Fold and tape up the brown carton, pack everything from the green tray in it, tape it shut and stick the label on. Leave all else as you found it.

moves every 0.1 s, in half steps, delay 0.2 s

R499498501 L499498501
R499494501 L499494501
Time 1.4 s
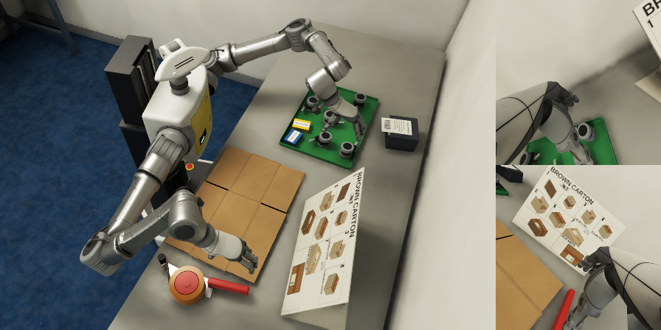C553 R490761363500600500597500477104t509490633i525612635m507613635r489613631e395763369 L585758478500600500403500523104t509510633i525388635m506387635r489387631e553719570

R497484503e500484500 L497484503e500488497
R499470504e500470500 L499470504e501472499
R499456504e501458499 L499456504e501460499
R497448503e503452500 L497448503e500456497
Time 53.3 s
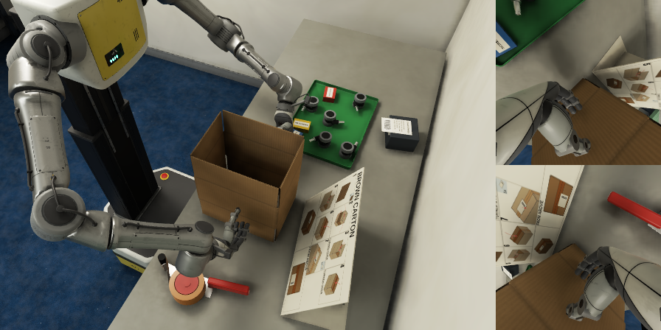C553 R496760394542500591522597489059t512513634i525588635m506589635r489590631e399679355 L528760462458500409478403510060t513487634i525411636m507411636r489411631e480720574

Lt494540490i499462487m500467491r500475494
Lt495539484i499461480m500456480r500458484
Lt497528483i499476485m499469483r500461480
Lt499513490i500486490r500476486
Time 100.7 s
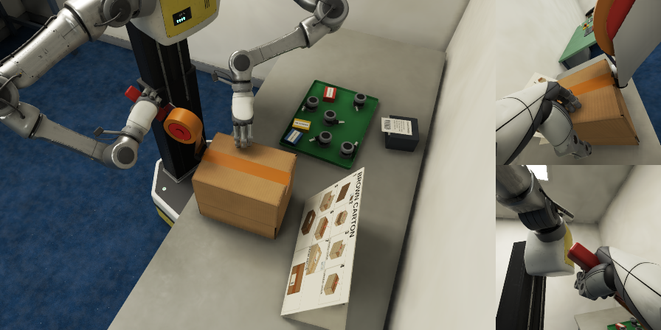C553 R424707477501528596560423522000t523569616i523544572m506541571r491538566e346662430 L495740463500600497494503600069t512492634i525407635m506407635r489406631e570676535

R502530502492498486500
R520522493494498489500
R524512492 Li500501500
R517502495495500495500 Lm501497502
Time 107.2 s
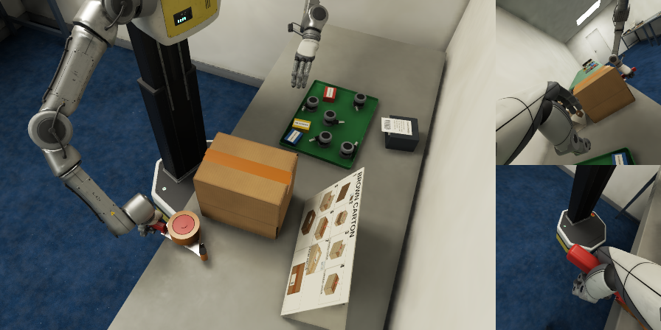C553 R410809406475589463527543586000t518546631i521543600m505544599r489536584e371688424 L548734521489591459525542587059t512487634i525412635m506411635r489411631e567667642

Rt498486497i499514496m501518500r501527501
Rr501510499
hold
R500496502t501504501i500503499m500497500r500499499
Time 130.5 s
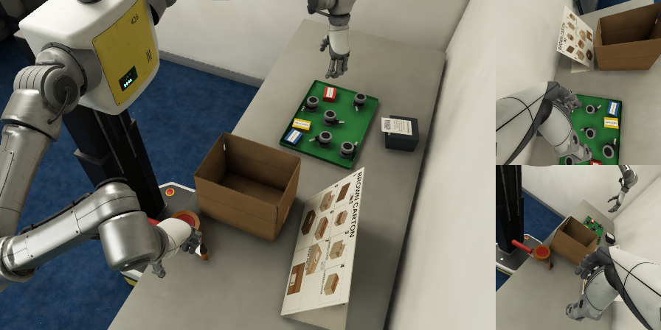C553 R460693335491598485548518586060t512513634i525589635m506589636r489589631e375670324 L569708517487592538472460587084t510499634i525399636m506399636r489399631e513633584

hold
hold
hold
hold
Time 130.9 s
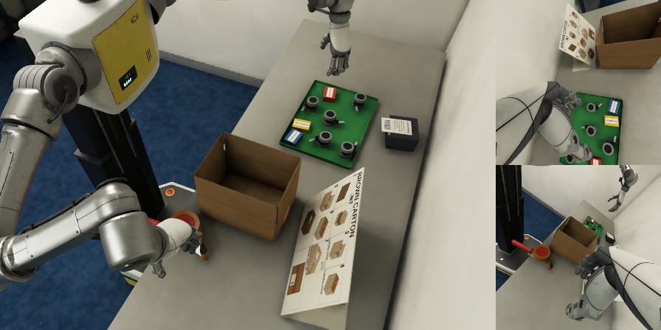C553 R461693335491598485548518586060t512513634i525589635m506589636r489589631e375670324 L569708518487591538471459587084t510499634i525399636m506399636r489399631e513632584

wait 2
B500502499
B498509495
B494521487
L498500508 B491534479
B490546472
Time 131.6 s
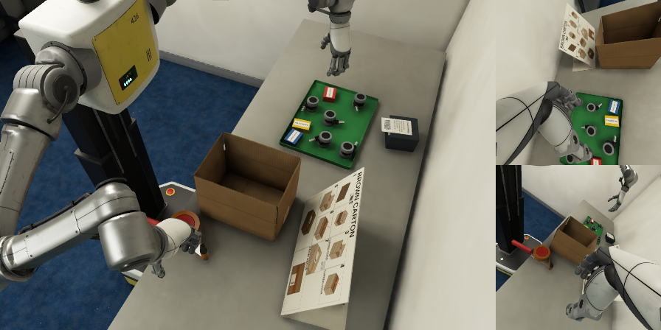C553 R460693335491598485549518586060t512513634i525589635m506589636r489589631e374670325 L570708518487591539472459587084t510499634i525399636m506399636r489399631e514632585

B488554468
B487558465
B486559464
B487558464
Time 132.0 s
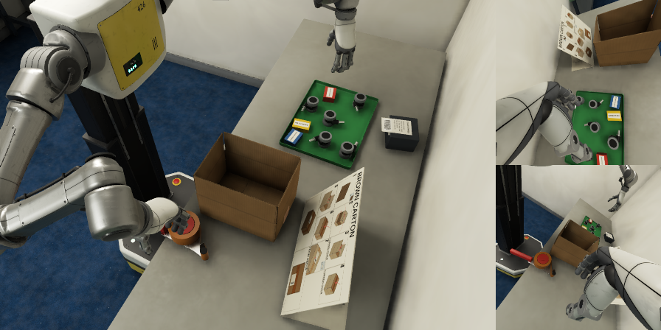C553 R452693350490598485556518581060t512513634i525589635m506589636r489589631e366670346 L576708523491591539479459589084t510499634i525399636m506399636r489399631e525632595

B488553468
B490544473
B492533480
B495520487
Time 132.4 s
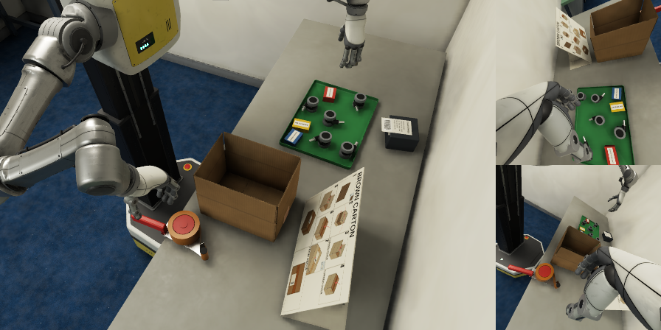C553 R443693370489598486564518575060t512513634i525589635m506589636r489589631e357670375 L585708530495591540488460591084t510499634i525399636m506399636r489399631e542632605

B498508495
hold
hold
hold
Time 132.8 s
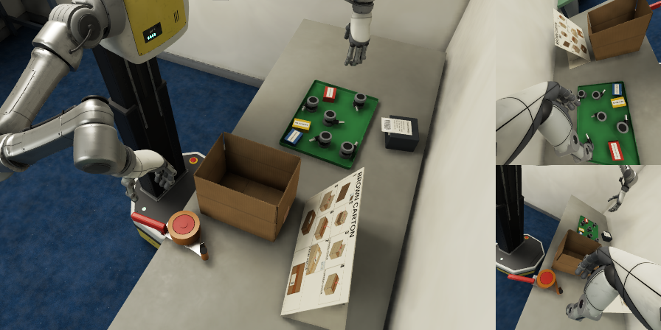C553 R441693379488598487567518572060t512513634i525589635m506589636r489589631e355670387 L589708532496592540492460591084t510499634i525399636m506399636r489399631e550632608

R499494508500500500500
hold
hold
R497500501
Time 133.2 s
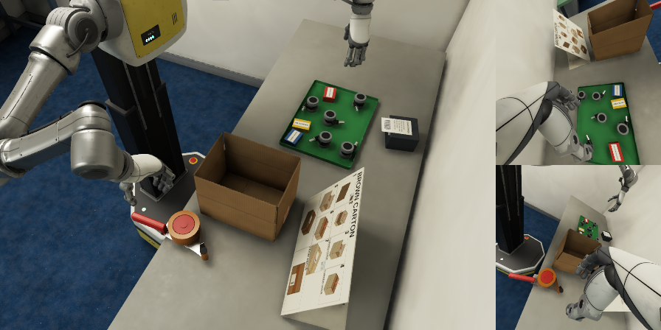C553 R440693377488598487567517572060t512513634i525589635m506589636r489589631e355670387 L589708530497591541492459591084t510499634i525399636m506399636r489399631e549632608

hold
hold
R497500501
R499506504e505510497 L499506504e502510494
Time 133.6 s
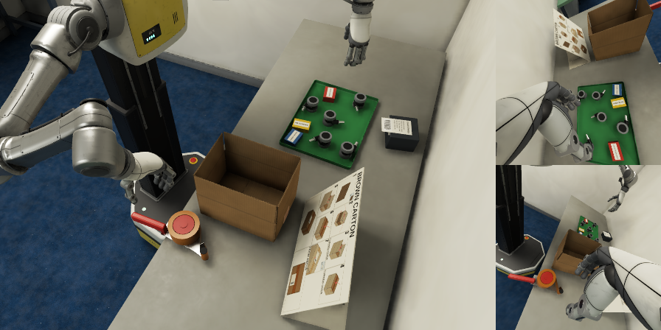C553 R441693378488598487567518572060t512513634i525589635m506589636r489589631e355670387 L589708531496591540492460591084t510499634i525399636m506399636r489399631e549632609

R499518504e505522497 L499520504e502524494
R499532502e505536497 L499534502e503540497
R497544501e504544499 L497544501e504548495
R497554501e504550501 L497554501e504550495
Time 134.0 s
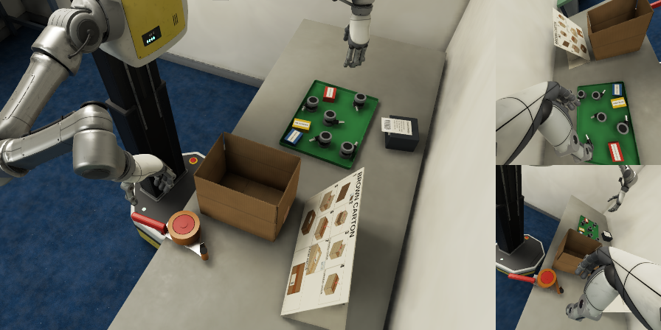C553 R440695378488598487567517572060t512513634i525589635m506589636r489589631e355672387 L589709531496591540492459591084t510499634i525399636m506399636r489399631e549634609

R497548501e504546501 L497548501e504546495
R497536501e504538499 L497536501e504540495
R497530503e505534497 L497530501e502536494
R497534503e505538497 L499534502e502540494
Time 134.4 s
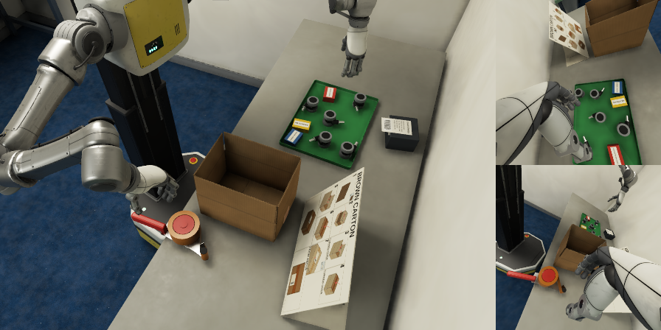C553 R441706378488598487567517572060t512513634i525589635m506589636r489589631e355682387 L589721531496591540492459591084t510499634i525399636m506399636r489399631e549644608

R499540502e505542497 L499540502e502544494
R499540502e505544497 L499542502e501544496
R497542501e505546497 L497542501e501546496
R497540501e505544497 L497540501e501546496
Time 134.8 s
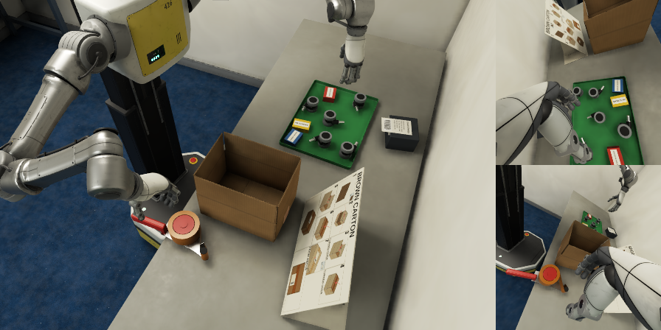C553 R440714378488598487567517572060t512513634i525589635m506589636r489589631e354691387 L589729531496591540492459591084t510499634i525399636m506399636r489399631e549652608

R497538501e505542497 L497538501e501546496
R499530502e508538496 L499530502e501542496
R499516502e508524496 L499516504e501526496
hold
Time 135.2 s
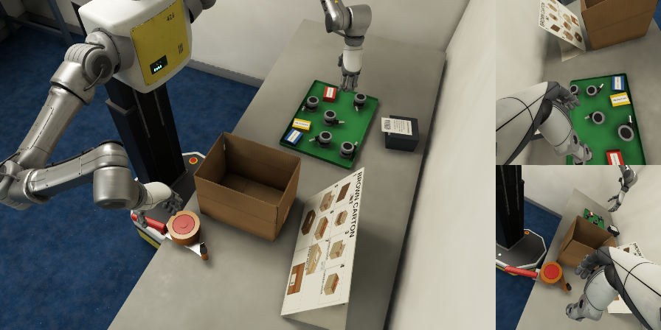C553 R440724378488598487567517572060t512513634i525589635m506589636r489589631e354700387 L589739531496591540492459591084t510499634i525399636m506399636r489399631e549662608

hold
L497500501
hold
hold
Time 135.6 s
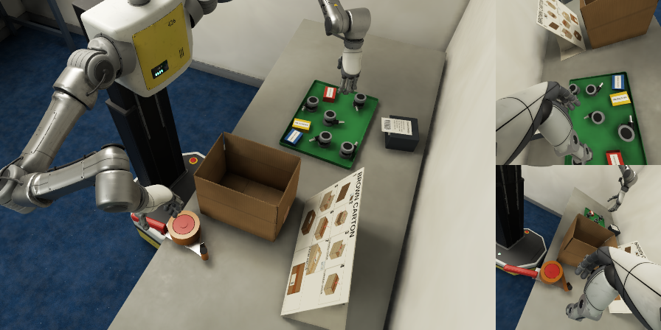C553 R441726378488598487567518572060t512513634i525589635m506589636r489589631e355703387 L589741531496591540492459591084t510499634i525399636m506399636r489399631e549665609

E506500
E526500
E557499
E591499
E619499
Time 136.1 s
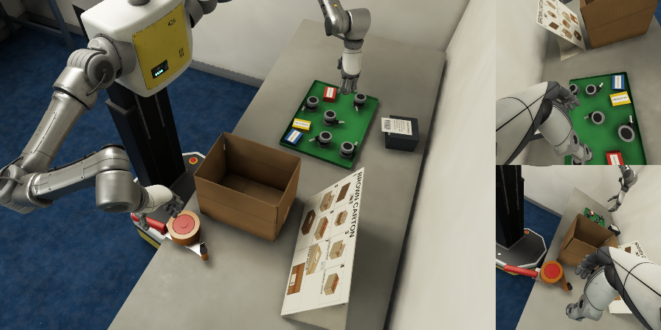C553 R441726378488598487567517572060t512513634i525589635m506589636r489589631e355703387 L589741531496591540492459591084t510499634i525399636m506399636r489399631e549665609

E636499
E640499
E631499
E609499
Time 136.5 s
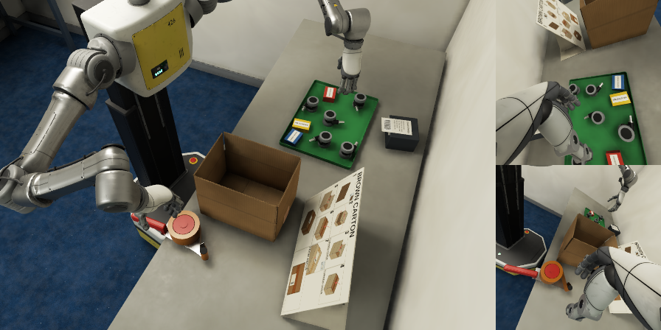C553 R441726378488598487567518572060t512513634i525589635m506589636r489589631e355703387 L589741531496591540492459591084t510499634i525399636m506399636r489399631e549665609

E576499
hold
hold
hold
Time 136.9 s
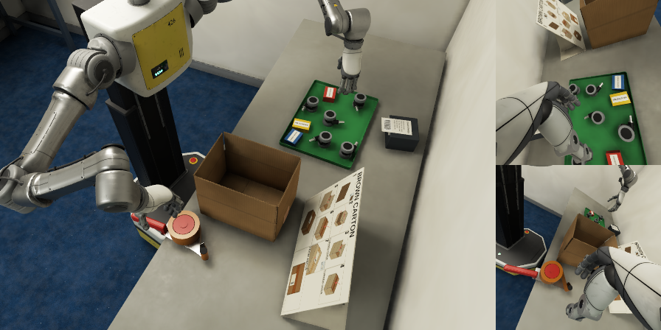C553 R441726378488598487567518572060t512513634i525589635m506589636r489589631e355703387 L589741531496591540492459591084t510499634i525399636m506399636r489399631e549665609

hold
hold
hold
hold
L485524464501508496500t500498500i500502500m500503500r500504500
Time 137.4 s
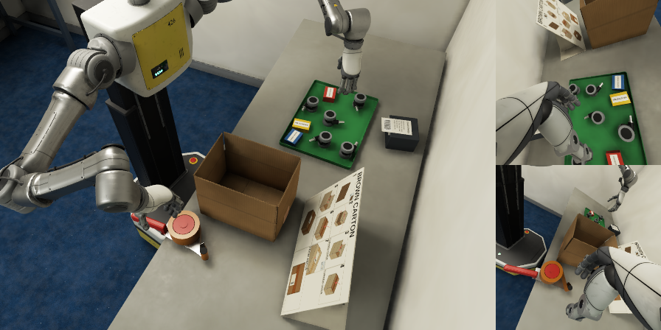C553 R441726378488598487567518572060t512513634i525589635m506589636r489589631e355703387 L589741531496591540492459591084t510499634i525399636m506399636r489399631e549665609

L469550427502518489500t501497500i500504500m500505500
L462560412503524485500t501497500
L462560414503528483500t500501500i500499500m500500499
L463562418503530483500t500492500i500504500m500502499r500501500
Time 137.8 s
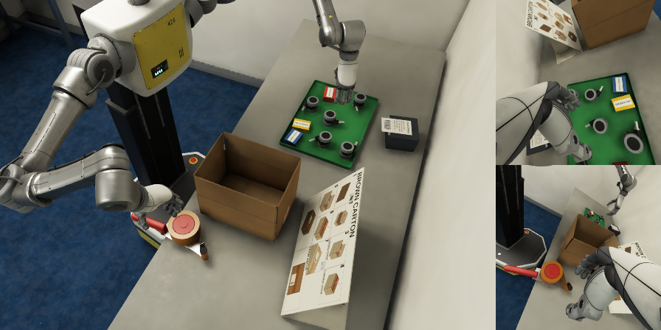C553 R440726378488598487567518572060t512513634i525589635m506589636r489589631e355703387 L585748521504591542498458591078t511497634i525402636m506403636r489402631e552669603

L467568427503528483500t500500499i500501500m500501500
L475582448501524485500t500498500m500502500e510556447
L484590469500518490500t500502500i500499500m500499501e504556458
L491560487499510494500m500499500
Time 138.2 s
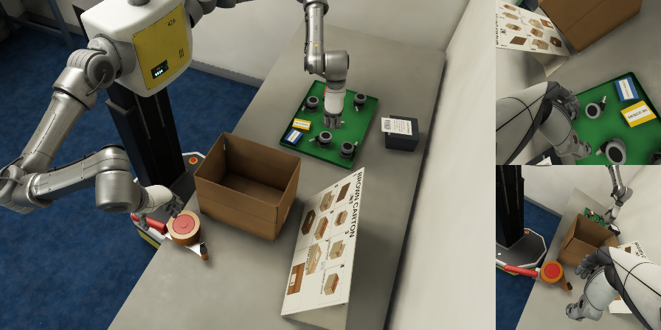C553 R440726378488598487567518572060t512513634i525589635m506589636r489589631e355703387 L579763504524588541512455589073t511493634i525404636m506404635r489403631e557680589

hold
hold
hold
L500500502
